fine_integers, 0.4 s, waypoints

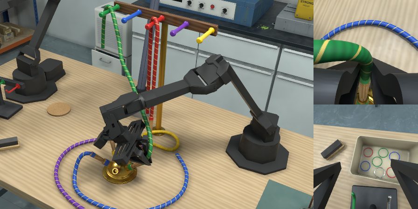R 322 -481 195, 52 16 -84, 11 -99 -11, 66. L 356 181 89, -22 52 -82, 97 6 -22, 7. Camera 1165 497 862, -78 -29 -55, -38 93 5
32236,-48079,19544,-28823,-1194,-8294,6600,35647,18062,8932,-18155,-18152,-3007,715

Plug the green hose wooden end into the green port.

32257,-48073,19560,-28833,-1207,-8289,6600,35654,18074,8637,-18158,-18131,-3008,0
